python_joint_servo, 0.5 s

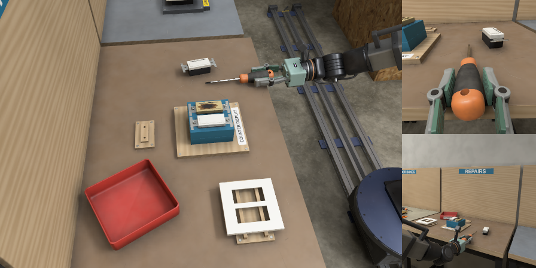R joints 24 57 44 44 137 -37 -145, 695 -188 16, 100 0 -7, 0 -100 0, 38. Torso joints 701. Base. Camera 944 572 700, -7 -63 -77, -99 11 0
arm.servo_j([0.423, 0.990, 0.044, 0.044, 2.398, -0.649, -2.538])
arm.gripper.move(0.038)
torso.move(0.701)
base.move(0.000, 0.000, 0.000)

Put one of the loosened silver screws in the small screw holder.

arm.servo_j([0.423, 1.009, 0.040, 0.040, 2.381, -0.635, -2.517])
arm.gripper.move(0.049)
